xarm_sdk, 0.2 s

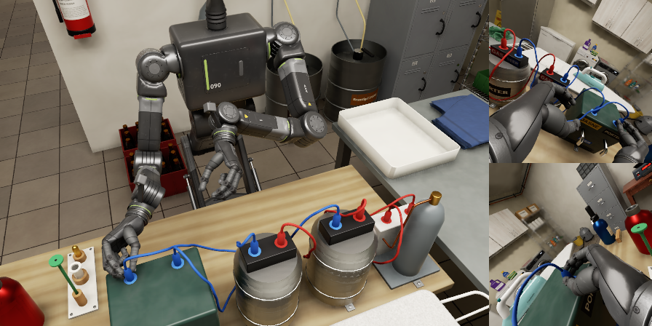R 603 -414 264, 98 10 -18, 12 -99 8, 9, tips 16 37 124, 25 60 126, 7 60 126, -10 43 56, -22 42 51. L 490 -182 322, 47 -76 -45, -85 -53 0, 29, tips 15 -25 124, 24 -69 125, 6 -69 125, -10 -40 66, -22 -39 59. Base. Camera 1150 -304 1002, -71 23 -67, 34 94 -3
right.set_servo_cartesian([603.1, -414.5, 264.2, 156.8, -78.9, 29.6])
right.set_gripper_position(76)
right.move_thumb(15.8, 36.6, 123.7)
right.move_index(25.2, 60.5, 126.0)
right.move_middle(7.1, 59.9, 126.5)
right.move_ring(-9.8, 42.9, 56.1)
right.move_little(-21.8, 42.1, 50.9)
left.set_servo_cartesian([490.2, -182.5, 322.1, 180.0, -63.5, -58.2])
left.set_gripper_position(260)
left.move_thumb(15.1, -24.6, 124.2)
left.move_index(23.6, -68.8, 125.0)
left.move_middle(6.2, -69.0, 125.3)
left.move_ring(-9.9, -39.9, 66.1)
left.move_little(-21.6, -38.9, 59.3)
base.move(0.0, 0.0, 0.0)

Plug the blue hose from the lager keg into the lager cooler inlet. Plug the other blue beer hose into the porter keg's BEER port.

right.set_servo_cartesian([605.0, -411.3, 252.3, 158.2, -78.8, 28.2])
right.set_gripper_position(0)
right.move_thumb(22.4, 81.1, 95.6)
right.move_index(18.8, 33.6, 112.9)
right.move_middle(3.7, 32.1, 110.1)
right.move_ring(-10.0, 42.8, 55.8)
right.move_little(-21.5, 42.1, 50.9)
left.set_servo_cartesian([489.7, -182.3, 321.8, 179.9, -63.4, -58.1])
left.move_thumb(15.1, -24.3, 124.2)
left.move_index(23.6, -68.7, 125.0)
left.move_middle(6.1, -69.8, 125.1)
left.move_ring(-10.0, -40.3, 65.6)
left.move_little(-21.0, -39.6, 58.6)
